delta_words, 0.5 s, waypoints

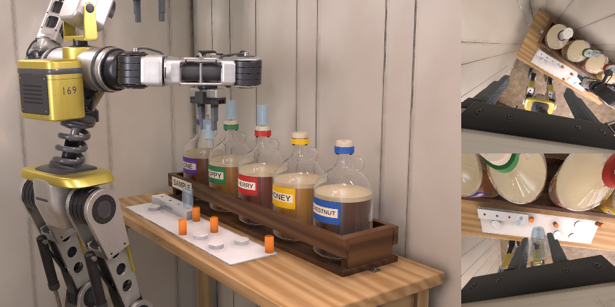R -75 266 1926, 0 100 1, 80 0 -61, 37. L -280 -82 2163, -1 100 0, 77 0 -64, 110. Base. Camera 589, 0 18 98, 100 1 0

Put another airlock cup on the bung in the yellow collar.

R right 147 up 80 near 104 cw 15 close 9 L right 0 B500500500
